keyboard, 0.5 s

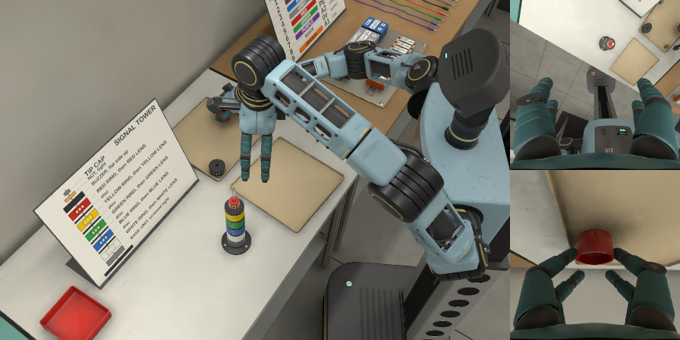R -113 1289 1179, -56 77 31, -49 0 -87, 44, tips 19 -30 131, 19 30 131, -19 24 130, -19 -24 130. L 7 816 643, 0 100 0, 9 0 100, 112, tips 19 66 131, 19 -66 131, -19 -66 131, -19 66 131. Base. Camera 1331, 0 81 59, 100 0 0

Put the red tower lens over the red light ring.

R> d4 r77 s38 q9 x15
